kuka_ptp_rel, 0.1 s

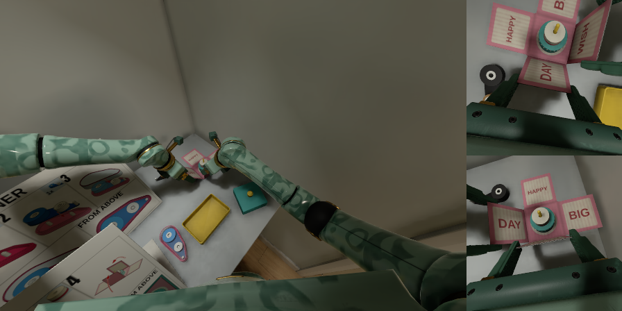R joints 39 3 -48 86 47 -84 -149, 523 51 74, 42 38 -82, 68 -73 0, 84. L joints 90 39 -118 98 -121 47 9, 501 161 61, 24 -25 -94, -73 -68 -1, 83. Torso joints 365. Base. Camera 133 -6 597, 64 -5 -77, -8 -100 0

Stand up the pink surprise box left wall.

R: PTP_REL {A1 -1.48, A2 1.53, A3 -0.20, A4 2.23, A5 -0.23, A6 0.05, A7 0.38}
R: GRIP(80.7)
L: PTP_REL {A1 0.01, A2 0.02, A3 -0.01, A4 0.06, A5 -0.05, A6 0.00, A7 0.05}
L: GRIP(77.9)
